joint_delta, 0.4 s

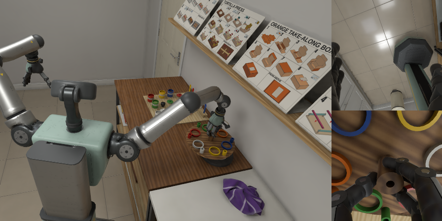R joints -22 136 -19 70 -58 57 -41, 421 -688 194, -2 3 -100, -64 77 3, 28, tips 0 -20 144, 23 3 146, 0 26 147, -23 2 146. L joints -18 146 21 88 -83 53 -158, 490 412 319, 0 0 -100, 0 -100 0, 126, tips 0 76 145, 23 -74 147, 0 -74 147, -23 -74 147. Torso joints 686. Base. Camera -695 -384 1104, 82 0 -58, 9 -99 12

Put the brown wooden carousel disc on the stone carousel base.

R318492474267574649497485t500515494i500495497m500483494r500497499 L502498499502500499500500 B500500500
